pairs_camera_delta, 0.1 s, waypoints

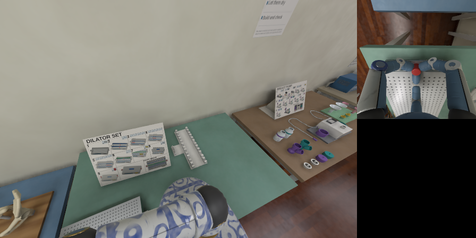R -497 548 459, 0 72 69, 15 -68 72, 12, tips 0 -14 131, 13 6 130, -12 7 130. Base. Camera 768, 0 -72 -70

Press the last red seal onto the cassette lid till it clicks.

position x=+0 y=+0 z=+0 rotation rx=+0.5 ry=+0.4 rz=+0.4 grip=-12 thumb thumb_x=+0 thumb_y=+15 thumb_z=-10 index index_x=-20 index_y=-11 index_z=-16 middle middle_x=+20 middle_y=-11 middle_z=-17 | base forward=+0 left=+0 turn_left=+0.0
